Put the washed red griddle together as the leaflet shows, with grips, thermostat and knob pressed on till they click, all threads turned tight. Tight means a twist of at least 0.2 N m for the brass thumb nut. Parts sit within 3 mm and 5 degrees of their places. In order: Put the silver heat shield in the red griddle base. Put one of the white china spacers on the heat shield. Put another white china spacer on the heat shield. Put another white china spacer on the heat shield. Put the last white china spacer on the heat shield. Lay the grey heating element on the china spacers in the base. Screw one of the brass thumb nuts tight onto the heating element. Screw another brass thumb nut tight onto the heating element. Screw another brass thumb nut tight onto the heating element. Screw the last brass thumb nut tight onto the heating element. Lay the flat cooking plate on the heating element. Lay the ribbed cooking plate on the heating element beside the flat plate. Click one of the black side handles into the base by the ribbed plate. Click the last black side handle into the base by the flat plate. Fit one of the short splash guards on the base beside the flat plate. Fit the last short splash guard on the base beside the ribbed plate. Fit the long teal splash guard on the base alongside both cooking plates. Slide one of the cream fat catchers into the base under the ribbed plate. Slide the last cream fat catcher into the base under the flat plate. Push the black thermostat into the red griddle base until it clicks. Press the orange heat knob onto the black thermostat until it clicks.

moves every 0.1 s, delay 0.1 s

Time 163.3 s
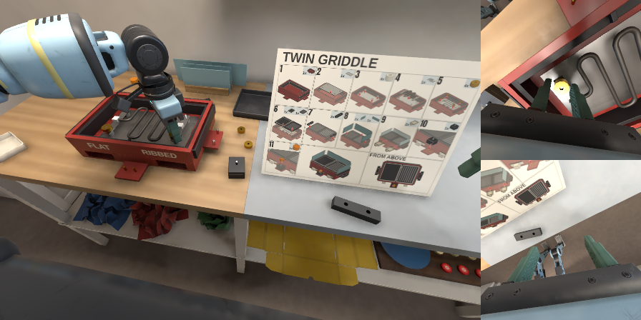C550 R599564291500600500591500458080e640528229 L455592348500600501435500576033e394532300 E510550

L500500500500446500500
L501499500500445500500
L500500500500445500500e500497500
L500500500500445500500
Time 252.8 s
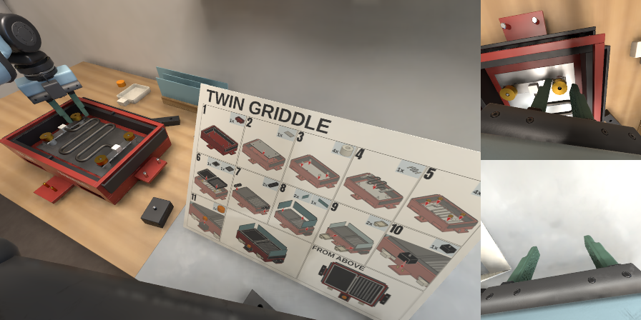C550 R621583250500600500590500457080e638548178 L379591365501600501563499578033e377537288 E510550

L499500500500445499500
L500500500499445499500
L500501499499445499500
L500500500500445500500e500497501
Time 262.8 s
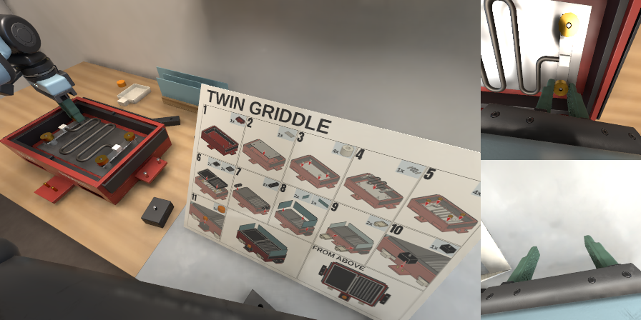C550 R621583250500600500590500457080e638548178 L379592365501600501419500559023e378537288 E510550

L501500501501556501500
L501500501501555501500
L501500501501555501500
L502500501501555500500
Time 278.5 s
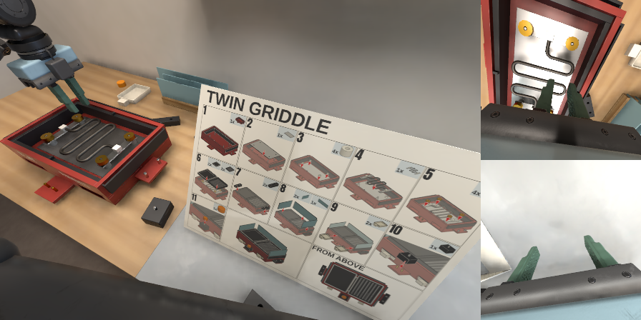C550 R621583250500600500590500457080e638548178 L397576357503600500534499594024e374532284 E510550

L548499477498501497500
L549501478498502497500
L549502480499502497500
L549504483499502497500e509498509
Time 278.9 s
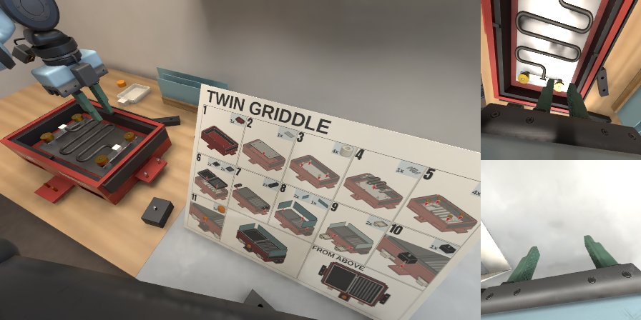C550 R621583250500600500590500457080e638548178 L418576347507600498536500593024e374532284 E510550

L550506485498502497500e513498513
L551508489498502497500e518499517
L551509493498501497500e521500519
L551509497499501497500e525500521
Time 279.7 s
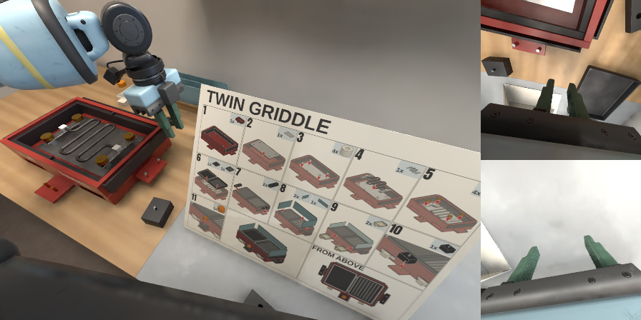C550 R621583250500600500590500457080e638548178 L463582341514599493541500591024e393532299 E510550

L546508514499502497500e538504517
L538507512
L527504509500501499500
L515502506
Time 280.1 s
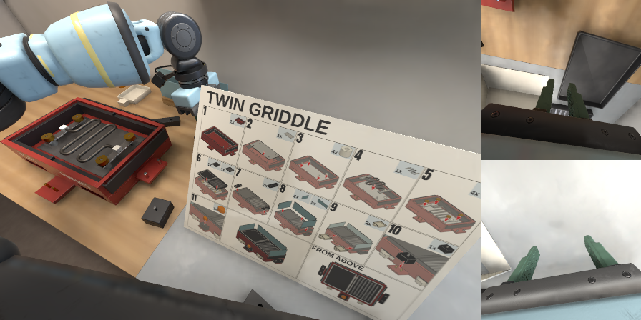C550 R621583250500600500590500457080e638548178 L482587346518598491544500590024e410535307 E510550

L505501503500500499500
hold
hold
L500510499
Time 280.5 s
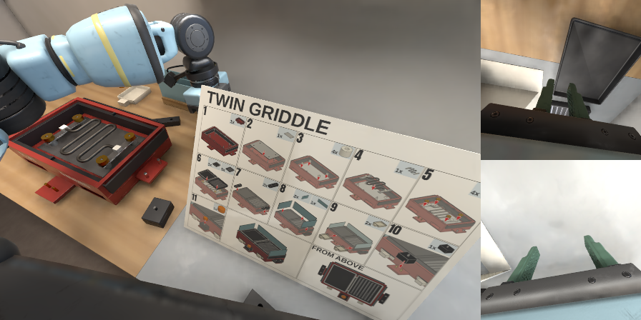C550 R621583250500600500590500457080e638548178 L486587348519598491544500590024e414535309 E510550

L499521498
L499527498
L499527498500501499500
L499522499e498508500
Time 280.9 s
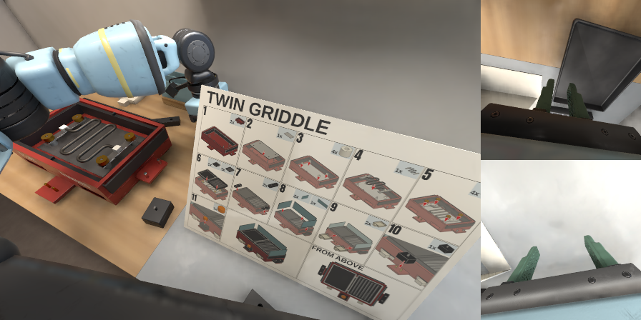C550 R621583250500600500590500457080e638548178 L486595347519598491544500590024e413539309 E510550

L499518499
L500515499
L500514500
L500509500
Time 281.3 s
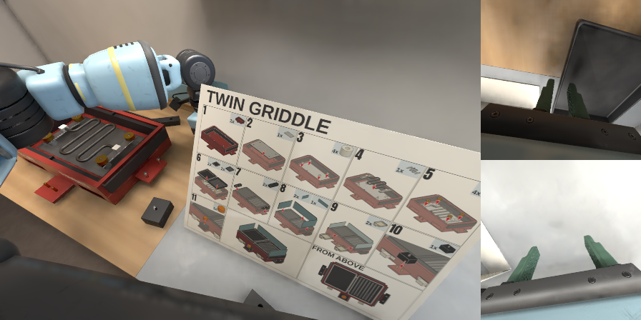C550 R621583250500600500590500457080e638548178 L486603347519598491545500589024e412543309 E510550

hold
hold
L500499500500500500476
hold
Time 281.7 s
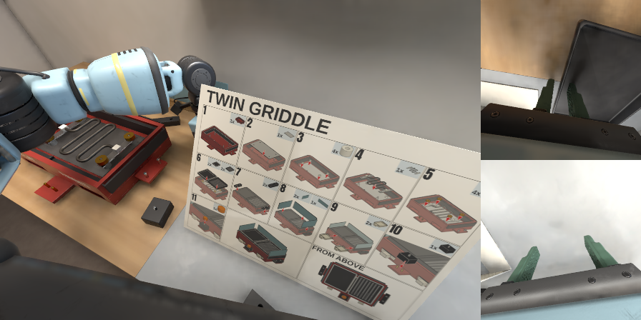C550 R621583250500600500590500457080e638548178 L486605347519598491545500589024e412544309 E510550

hold
hold
hold
hold
L499487499500499500500
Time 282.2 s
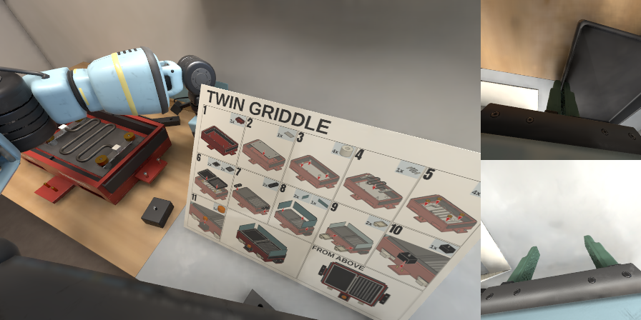C550 R621583250500600500590500457080e638548178 L486605347519598491545500589004e412544309 E510550

L498473498500496500500
L495460495501491499500
L489456491501486499500e481477493
L483458490501483499500e475476489
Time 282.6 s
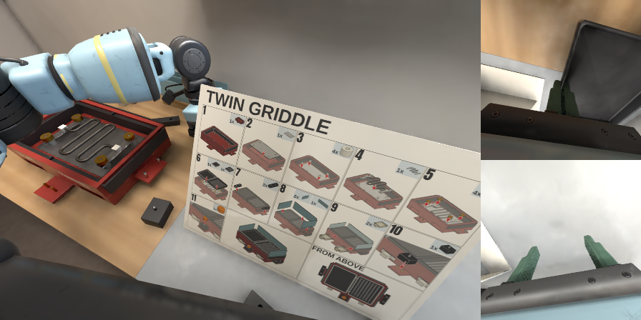C550 R621583250500600500590500457080e638548178 L484593345520598491535501593004e410540308 E510550

L478465489501482500500
L474472490502482500500
L470478491501482499500
L467482492501482499500
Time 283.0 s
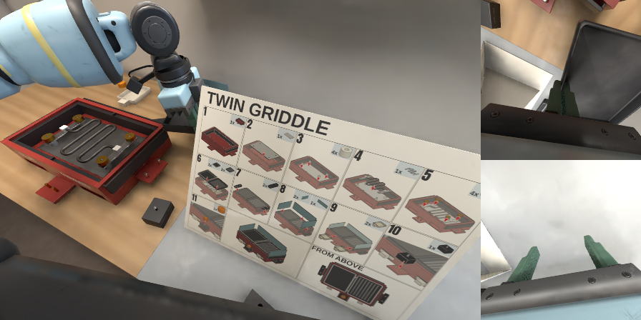C550 R621584250500600500590500457080e638548178 L474580340521598498508501600004e399532302 E510550

L464487492501482500500
L463490494501482500500e469496477
L462492495501482500500e471496476
L461494495501482501500
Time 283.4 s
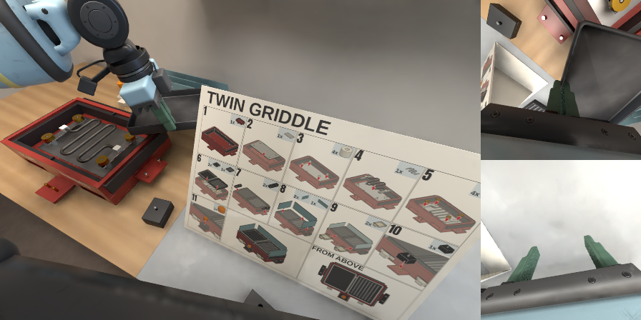C550 R621583250500600500590500457080e638548178 L458575337521598503480501598004e385530293 E510550

L460496496501482501500
L459498498502482500500
L459500499501482500500
L459501500501482501500
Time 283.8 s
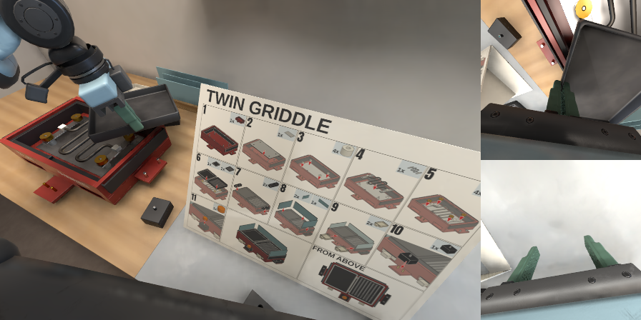C550 R621583250500600500590500457080e638548178 L440574335520598509453501588004e373531282 E510550

L460502502501482501500
L459503504501482501500e485504478
L459503506501482501500e487504480
L460503509501482501500e490504483
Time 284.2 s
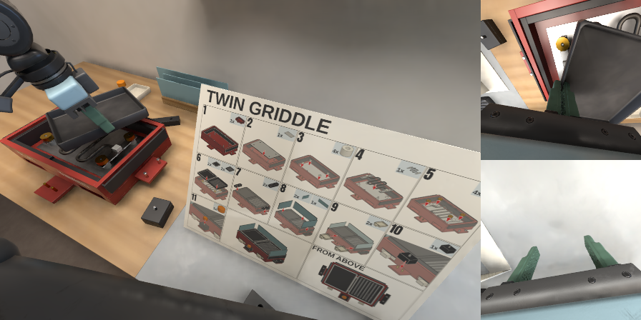C550 R621583250500600500590500457080e638548178 L422576336516598513430502571004e365534272 E510550

L460505511501482501500e492504486
L462504515501483501500
L463505517501484502500
L471504516501487502500
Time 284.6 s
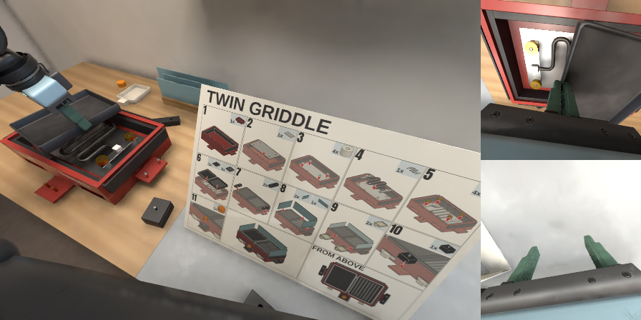C550 R621583250500600500590500457080e638548178 L404578342512598517413502550004e362536266 E510550

L478502514501490501500
L489500508501495501500
hold
hold
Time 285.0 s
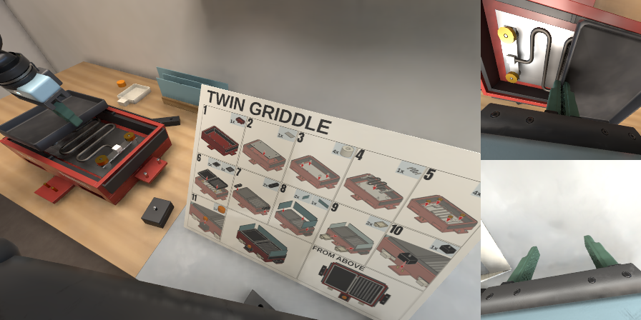C550 R621583250500600500590500457080e638548178 L396580346510598518408502539004e362537266 E510550

L500498500501500502500
L500498500
hold
hold
L500498500501500502500
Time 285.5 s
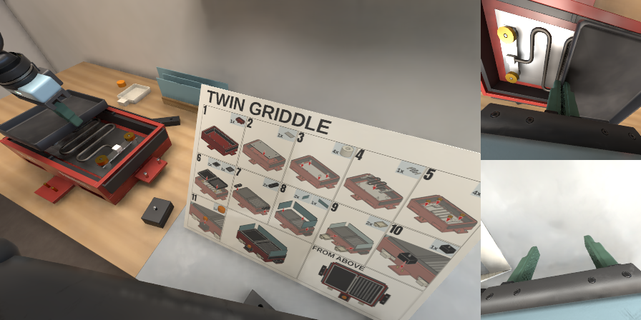C550 R621583250500600500590500457080e638548178 L397580346509598519408501539004e362537266 E510550

L500499498500500502500
L501500495497500501500
L501502496496500500500
L500503500
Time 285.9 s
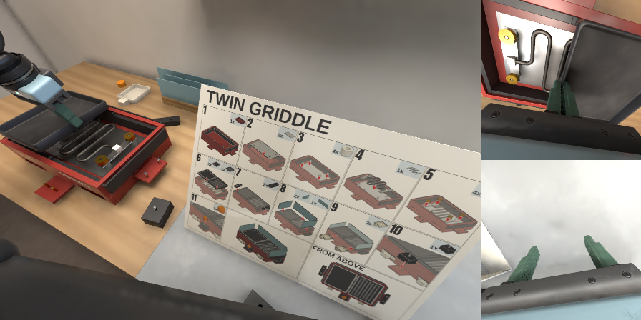C550 R621583250500600500590500457080e638548178 L397580345509598517408502539004e362537266 E510550

L499503502
L498501504501500502500
L498502503502500503500
L499504501504500503500
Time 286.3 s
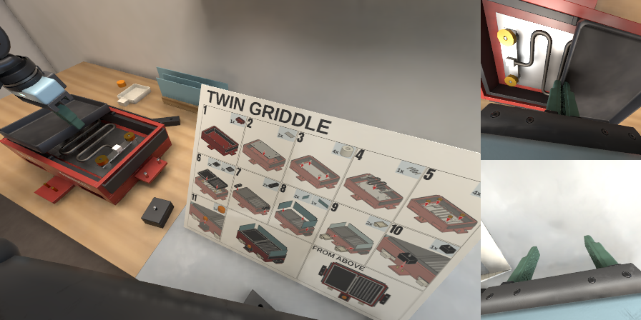C550 R621583250500600500590500457080e638548178 L397582346509599515408503539004e363537268 E510550

L500505499505500503500
L501505498504500503500
L501504499503500502500
hold
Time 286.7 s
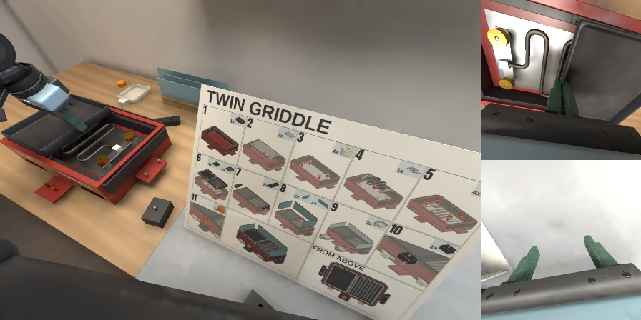C550 R621583250500600500590500457080e638548178 L397585346506598520408498539004e362538266 E510550

L500500499500500500510
L501498499500500501509
hold
hold
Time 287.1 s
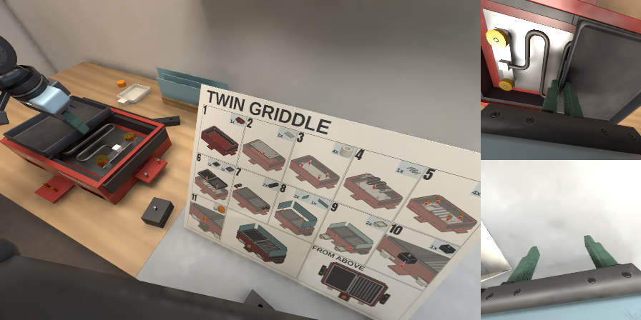C550 R621583250500600500590500457080e638548178 L397585346506598520408498539013e361538265 E510550

L500501500500500500500
hold
L500500499
hold
L500500500
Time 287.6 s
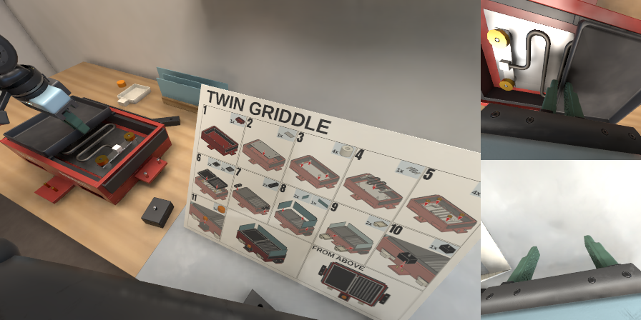C550 R621583250500600500590500457080e638548178 L397585346506598521408497539013e361538265 E510550

hold
hold
L500485500
L501470499500501500500
L509470494500505501500
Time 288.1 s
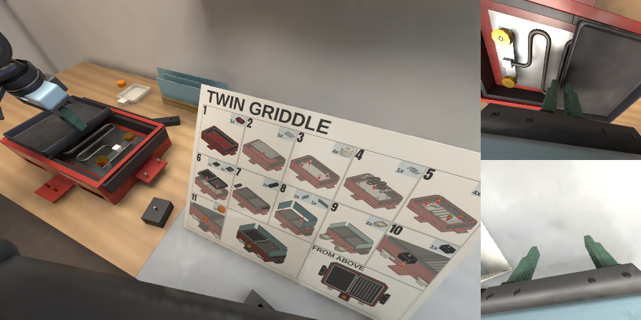C550 R621583250500600500590500457080e638548178 L397581346506598521408497539013e361538266 E510550

L517478488500510501500
L525488484501514501500e501495499
L529497482501517502500e500495499
L530501483500518502500
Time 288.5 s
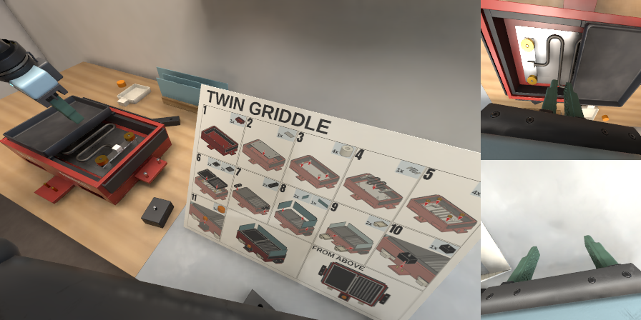C550 R621583250500600500590500457080e638548178 L406573340507598520416495554013e362535266 E510550

L530502484500519502500
L529503486500519502500
L527502487500519502500
L525502489500519501500
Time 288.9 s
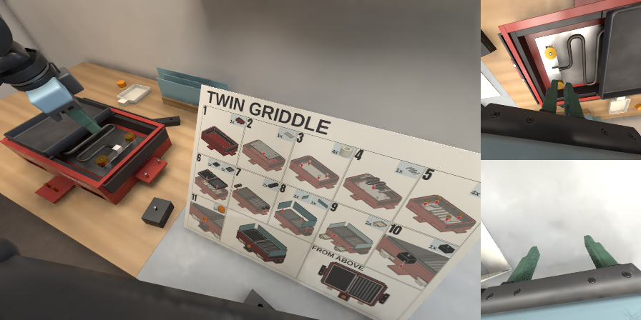C550 R621583250500600500590500457080e638548178 L417574334509598519432492573013e363535267 E510550

L525502491501519501500
L525503493501518502500
L524503494500518502500
L523503495500519502500e509494512
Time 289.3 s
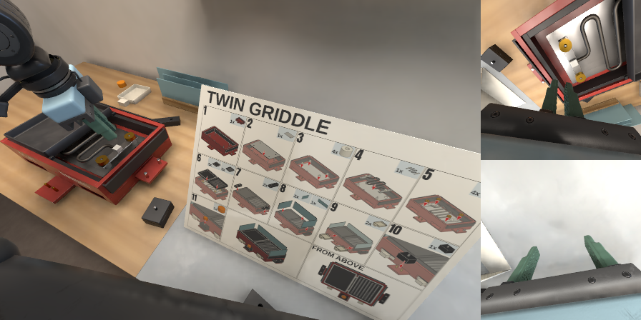C550 R621583250500600500590500457080e638548178 L430575330512598517459490591013e365534272 E510550

L522503496500519502500
L521502497501518502500
L521503498501518501500
L521504500500519501500
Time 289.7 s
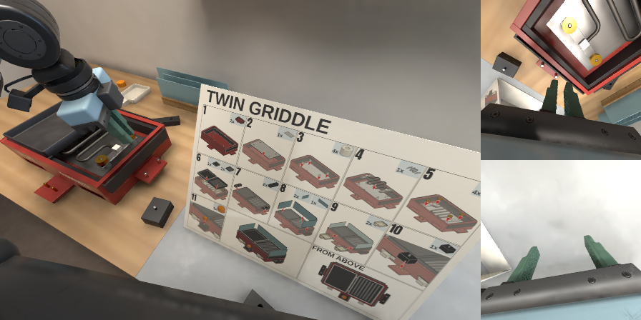C550 R621583250500600500590500457080e638548178 L439576328513598514487488598013e369532277 E510550

L520504501500519502500
L520503502501518502500
L519503503501518502500
L519504504500518502500e514495514
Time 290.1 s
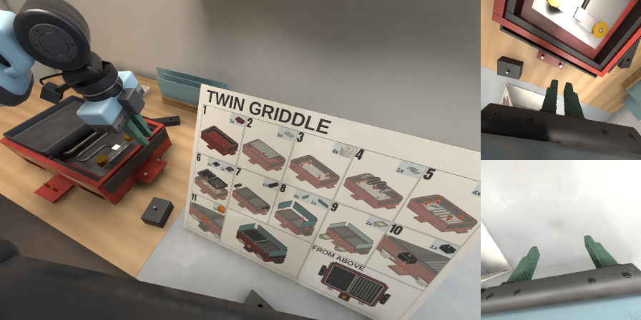C550 R621583250500600500590500457080e638548178 L447577329514598511512488598013e374531284 E510550

L518504505500519502500
L517503506501519502500
L517504507501518502500
L517504508501518502500
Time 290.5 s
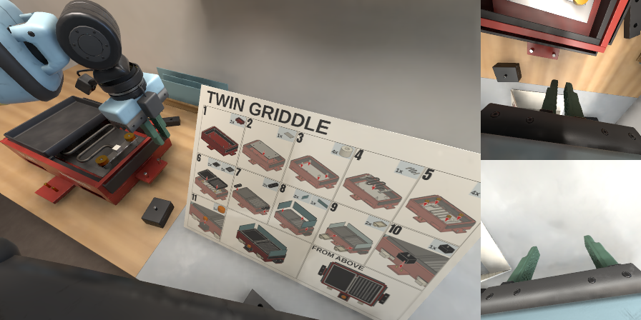C550 R621583250500600500590500457080e638548178 L455579331513599507540488591013e381531290 E510550

L516505509500518502500
L515505510500518501500
L515504511501519501500
L515504511501519502500e518499512
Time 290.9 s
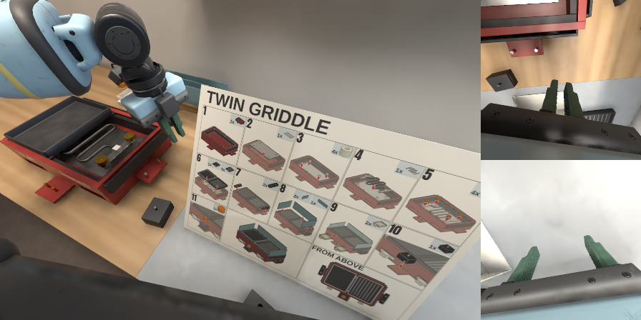C550 R621583250500600500590500457080e638548178 L463582336512599504567489574013e388531296 E510550

L514504512501518502500e518498511
L513504513501518502500e518500510
L513505514501519502500e520501511
L513505514501519502500
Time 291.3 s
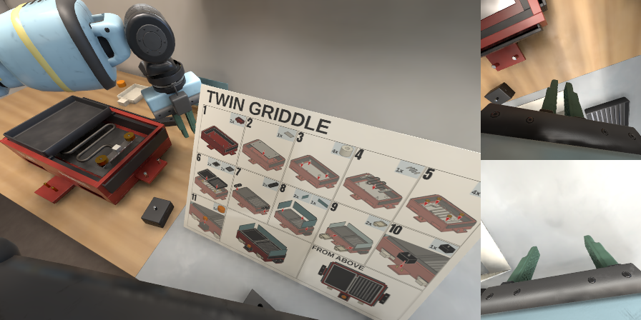C550 R621583250500600500590500457080e638548178 L469583341510599502585490551013e396531301 E510550

L512505514501518502500
L511504516501518502500
L511505516500518502500
L510505517500519502500
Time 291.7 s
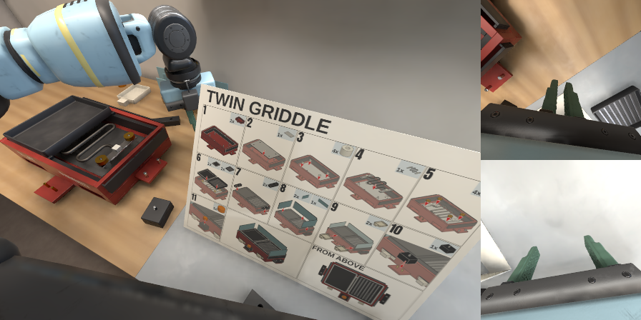C550 R621583250500600500590500457080e638548178 L474585348507600500597493525013e405532305 E510550

L510505517501519501500
L510505517501518501500
L509505518501518502500e521500505
L508505518501519502500
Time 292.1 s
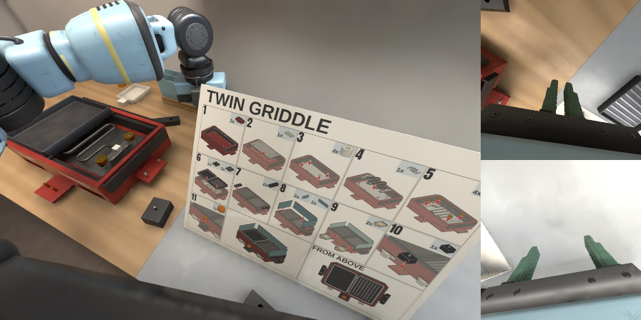C550 R621583250500600500590500457080e638548178 L479588356505600499600495497013e414534309 E510550

L508505518501519502500
L508505518501518502500
L507504517501517502500
L505503513501513501500
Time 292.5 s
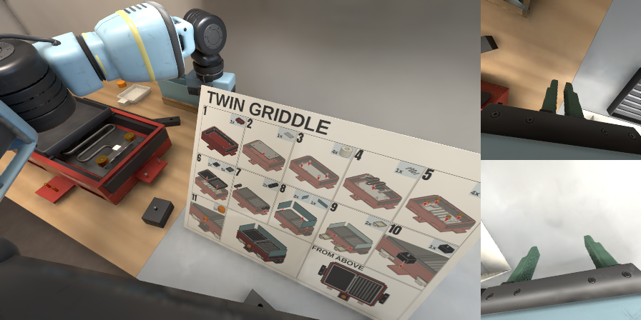C550 R621583250500600500590500457080e638548178 L482590364501600499595498469013e425535311 E510550

L504502509501509501500
L502501505
L501501502500501500500
hold
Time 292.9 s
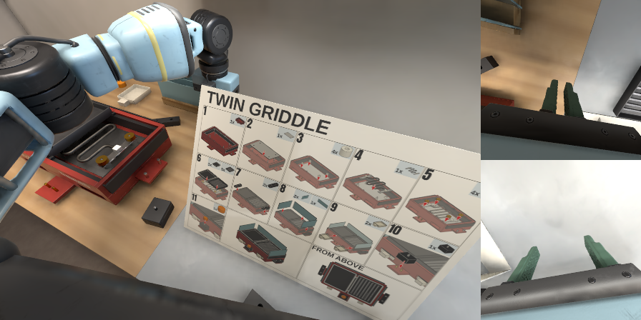C550 R621583250500600500590500457080e638548178 L484591367500600500591500459013e430536312 E510550

hold
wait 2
L499500500 B499501499
L498500501 B499502497
B498502496
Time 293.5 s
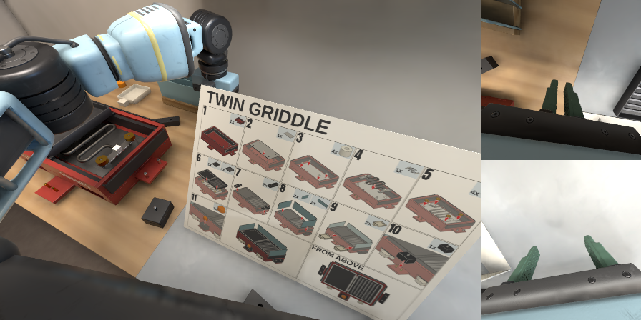C550 R621583250500600500590500457080e638548178 L483591367500600500591500459013e430537312 E510550

L498500502500499500500 B498503496
L498500502 B497504495
L497500502500499500500 B497504494
L496500501500498500500 B496504493
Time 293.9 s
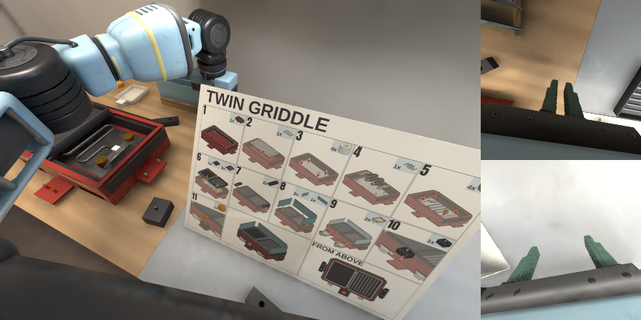C550 R621583250500600500590500457080e639548179 L482591368500600500591500459013e430537312 E510550

L497500502500498500500 B496505492
L497500502500498500500 B496506491
L496500503500498500500 B495507490
L495500504500498500500 B494507490
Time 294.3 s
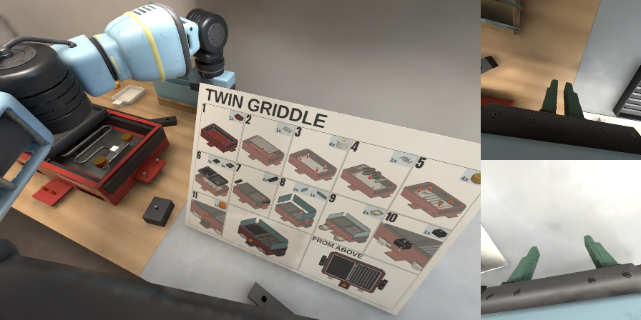C550 R621583250500600500590500457080e639548179 L481591369500600500593500462013e430537312 E510550

L495499503500498500500 B494508489
L495499503500498500500 B494508488
L494500504500497500500 B494508487
L494501504500497500500 B493509486
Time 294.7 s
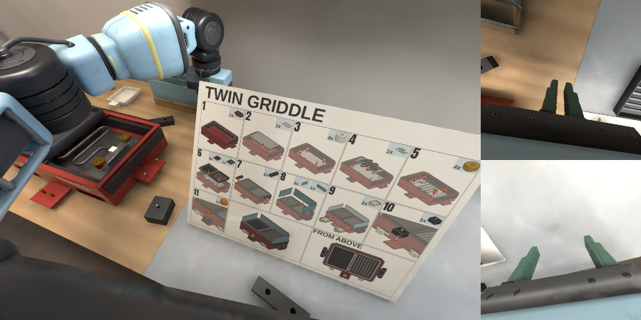C550 R621583250500600500590500457080e639548179 L479591371500600500594499465013e429537312 E510550

L494500504500497500500 B493510485
L493500504500497500500 B492510485
L493500504500497500500 B492511484
L493500503500497500500 B492511484
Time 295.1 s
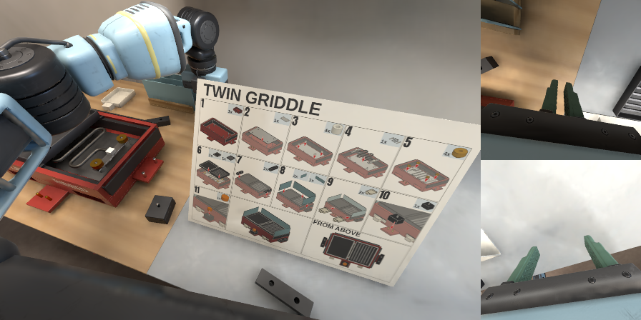C550 R621583250500600500590500457080e638548178 L476591372500600500595499469013e429537312 E510550

L492500504500497500500 B492511483
L492500505500496500500 B491511483
L492500504500496500500e497496499 B491512482
L491500504500497500500 B491513482
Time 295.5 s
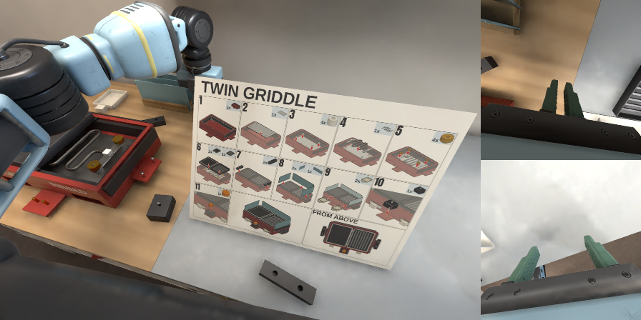C550 R621583250500600500590500457080e639548179 L472591374500600499597499475013e428537311 E510550

L491500505501497500500 B490513481
L491500505501496500500 B490513481
L491499503500496500500 B490513481
L491500504500496500500 B490513480
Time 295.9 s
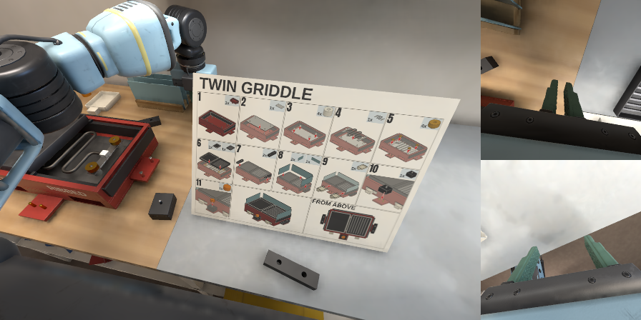C550 R621583250500600500590500457080e639548180 L468591376500600500598500481013e427536311 E510550

L490501504500496500500 B490513480
L490500504500496500500 B490513480
L491499504500496500500 B490514480
L491500503500496500500 B490514480
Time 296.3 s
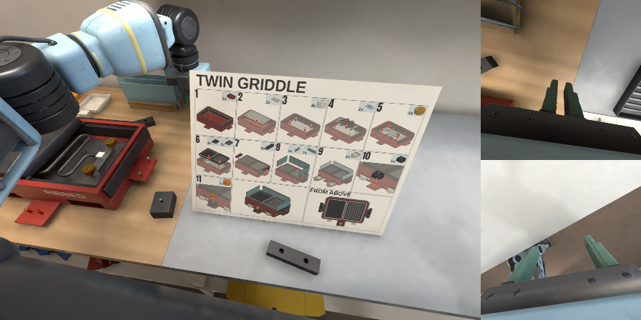C550 R621583250500600500590500457080e639548180 L464591378500600500599500487013e425536311 E510550

L490500503500496500500 B490514480
L489500503500496500500 B490513479
L490500503500496500500 B490513479
L490500503500496500500 B489514480
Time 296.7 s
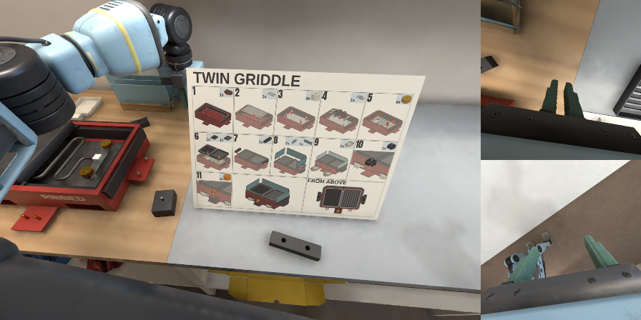C550 R621583250500600500590500457080e639548180 L460591379501600500600499493013e424537311 E510550

L490500503500496500500 B489514480
L489500502500496500500 B490514480
L490500503500496500500 B490513480
L490501503500496500500 B490513480
